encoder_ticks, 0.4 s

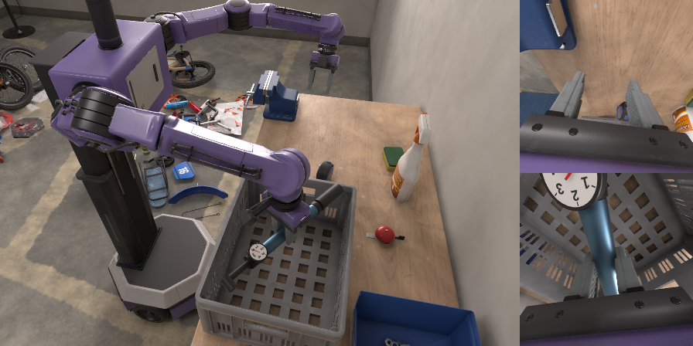R joints 134 34 21 70 120 82 106, 603 -373 1068, 5 7 -100, -82 58 0, 26. L joints 97 41 76 48 -21 -107 -62, 626 327 1019, -7 -41 -91, 98 -18 0, 58. Torso joints 790. Camera 636 -858 1742, -13 69 -71, 98 20 1
3571,2434,2287,2844,3413,2979,3252,26,3149,2518,2907,2591,1814,828,1344,58,790

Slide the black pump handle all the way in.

3439,2459,2311,2861,3419,2818,3323,0,3149,2519,2907,2592,1814,828,1344,58,790
